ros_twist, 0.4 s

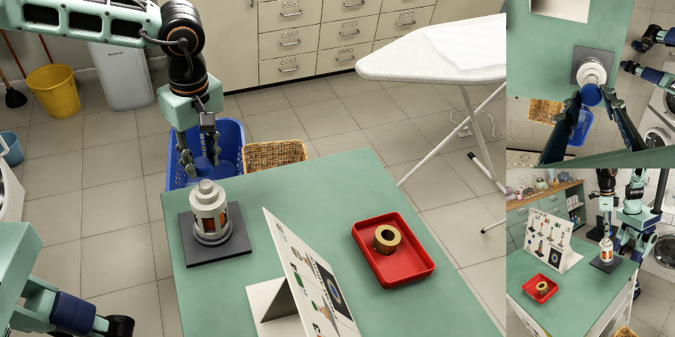R 463 233 1086, -1 1 -100, -76 -65 0, 39. Camera 588 -320 1652, -3 69 -73, 100 2 -2

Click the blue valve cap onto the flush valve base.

twist: {linear: {x: 0.006, y: -0.024, z: -0.041}, angular: {x: 0.00, y: -0.01, z: 0.23}}
gripper: {position: 0.026}
